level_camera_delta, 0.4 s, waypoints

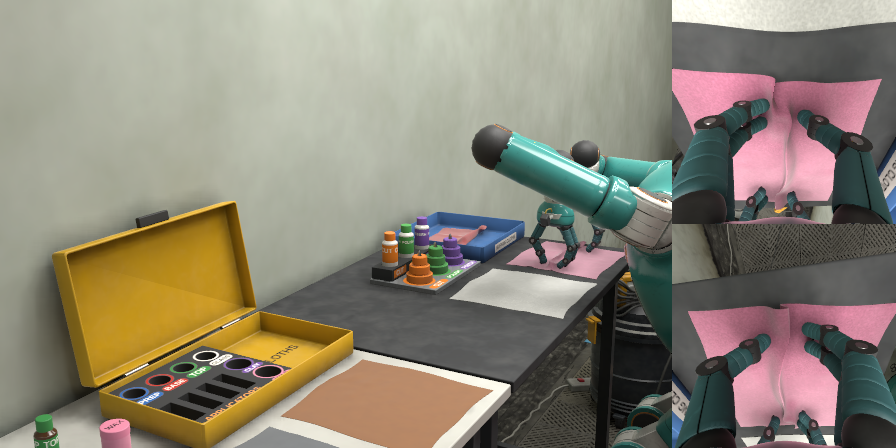R 616 579 2027, -2 100 0, 80 2 -60, 35, tips 0 -23 145, 12 27 147, -12 31 147. L 512 579 1890, -2 100 2, -80 -2 60, 32, tips 0 24 145, 12 -24 146, -12 -26 147. Base. Camera 597, -1 24 97, 100 3 0

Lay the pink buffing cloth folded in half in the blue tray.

R495502504501500500480t500506500i500492500m500501500 L496501503500500500491t500495499i500506500m500502499 B500500500
